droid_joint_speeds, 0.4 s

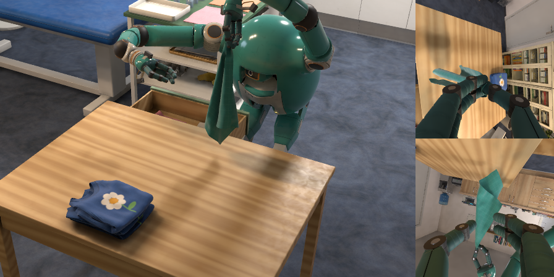R joints 90 86 -38 90 -23 56 8, 598 -180 1000, 21 96 -20, -95 15 -28, 28, tips 0 -23 145, 12 22 147, -12 22 147. L joints 169 37 -86 52 -95 104 40, 626 68 1204, 63 23 -74, 78 -13 62, 0, tips 0 3 145, 12 -3 147, -12 -4 148. Torso joints 271. Base. Camera 2224 766 1978, -75 -36 -55, -45 89 2

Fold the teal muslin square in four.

[-0.14, -0.32, 0.00, -0.32, 0.24, 0.24, -0.10, 0.78, 0.000, 0.000, 0.000, 0.000, 0.000, 0.000, 0.000, 0.000, 0.000, 0.00, 0.00, 0.00, 0.01, 0.00, 0.00, 0.00, 1.00, 0.000, 0.000, 0.000, 0.000, 0.000, 0.000, 0.000, 0.000, 0.000, 0.000, 0.000, 0.000, 0.000]
